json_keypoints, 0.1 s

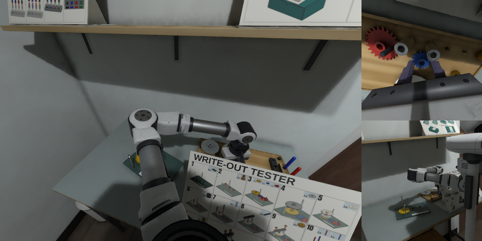R 621 -160 929, 0 0 -100, -30 95 -1, 42. Base. Camera 255 15 1473, 77 14 -63, 17 -98 0
{"arm": {"points": [620.3, -159.5, 1048.6, 630.0, -189.8, 928.7, 611.1, -130.3, 928.4]}, "base": [0.0, 0.0, 0.000]}

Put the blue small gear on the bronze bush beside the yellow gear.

{"arm": {"points": [620.4, -159.4, 1048.7, 624.0, -170.7, 928.7, 617.2, -149.3, 928.6]}, "base": [-0.2, -0.2, 0.000]}
